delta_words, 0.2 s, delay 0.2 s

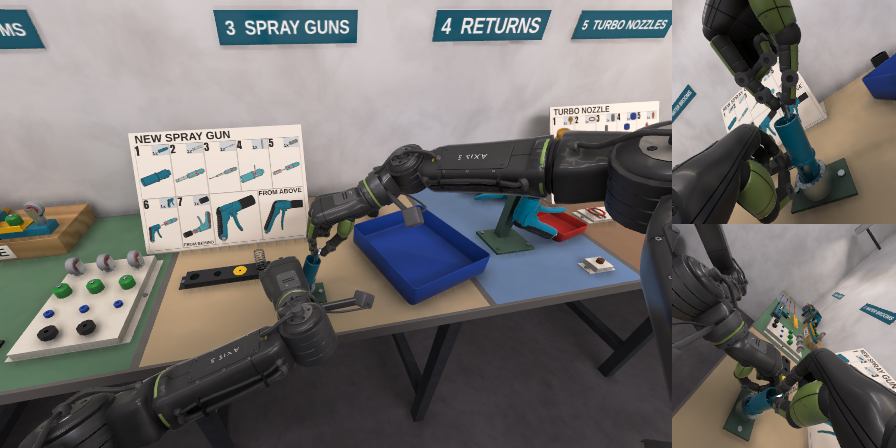R -32 369 430, -30 95 4, -94 -29 -16, 0, tips 15 38 124, 16 55 125, 7 45 63, -10 43 56, -22 41 51. L -97 460 425, -20 83 51, 33 55 -77, 0, tips 18 -39 106, 19 -52 108, 6 -44 63, -10 -41 57, -21 -41 52. Base. Head -11 35. Camera 1283, 0 58 81, 100 0 0

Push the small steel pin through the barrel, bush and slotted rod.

R right 0 open 1t500509497i501492497m500499500r500500500l500500500 L up 3 away 1 tipleft 2t501496498i501504497m500500500r500499499l500499499 B500500500
